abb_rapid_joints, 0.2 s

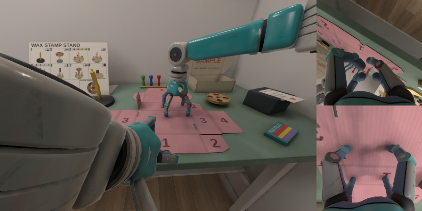R joints 76 21 -77 56 82 -77 5, 549 -99 864, 0 1 -100, 71 70 0, 105, tips 0 -59 123, 60 0 123, 0 59 123, -61 0 123. L joints 60 22 -87 130 17 -97 93, 320 7 901, 60 -24 -76, -71 28 -65, 6, tips 0 0 123, 19 0 91, 0 -20 91, -19 0 91. Torso joints 485. Base. Head -3 30. Camera 164 -4 1104, 87 -5 -50, -5 -100 0
T_ROB_R: MoveAbsJ [75.5,21.4,-77.4,56.4,82.4,-77.4,4.8], vmax, fine, tool0;
T_ROB_R: g_MoveTo 104.8;
T_ROB_R: Set_thumb [0.0,-58.8,123.1];
T_ROB_R: Set_index [59.7,0.0,123.0];
T_ROB_R: Set_middle [0.0,59.4,122.8];
T_ROB_R: Set_ring [-61.0,0.0,122.8];
T_ROB_L: MoveAbsJ [60.2,22.0,-87.2,129.9,17.0,-97.3,93.0], vmax, fine, tool0;
T_ROB_L: g_MoveTo 6.2;
T_ROB_L: Set_thumb [0.0,-0.2,123.2];
T_ROB_L: Set_index [18.9,0.0,90.8];
T_ROB_L: Set_middle [0.0,-19.8,91.1];
T_ROB_L: Set_ring [-19.4,0.0,90.7];
Set_torso [485.0];
Set_base [0.0,0.0,0.0];
Set_head [-3.1,30.0];

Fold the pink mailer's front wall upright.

T_ROB_R: MoveAbsJ [73.7,20.8,-78.0,55.3,81.9,-75.4,3.1], vmax, fine, tool0;
T_ROB_R: g_MoveTo 108.1;
T_ROB_R: Set_thumb [0.0,-62.8,123.1];
T_ROB_R: Set_index [62.0,0.0,123.1];
T_ROB_R: Set_middle [0.0,59.5,123.6];
T_ROB_R: Set_ring [-53.0,0.0,124.8];
T_ROB_L: MoveAbsJ [60.2,23.6,-88.9,128.7,15.9,-93.7,92.8], vmax, fine, tool0;
T_ROB_L: g_MoveTo 5.9;
T_ROB_L: Set_thumb [0.0,0.0,123.3];
T_ROB_L: Set_index [19.0,0.0,90.7];
T_ROB_L: Set_middle [0.0,-19.7,91.1];
T_ROB_L: Set_ring [-19.5,0.0,90.6];
